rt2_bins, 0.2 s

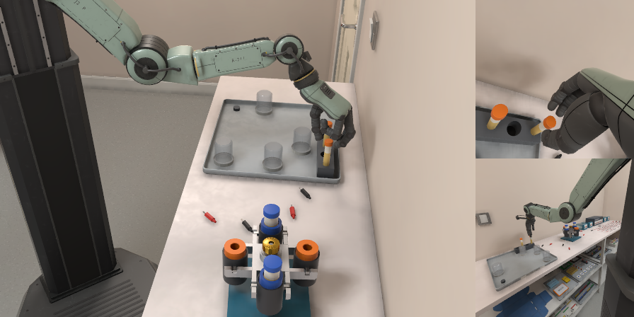R 493 588 133, 0 0 -100, 88 48 0, 35, tips 19 29 149, 31 84 150, 8 83 150, -13 48 80. Base. Camera 1317 -233 883, -68 44 -58, 54 84 0

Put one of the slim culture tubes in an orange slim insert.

0 128 127 123 128 128 128 218 129 135 126 128 125 127 128 125 127 128 128 128 128 128 128
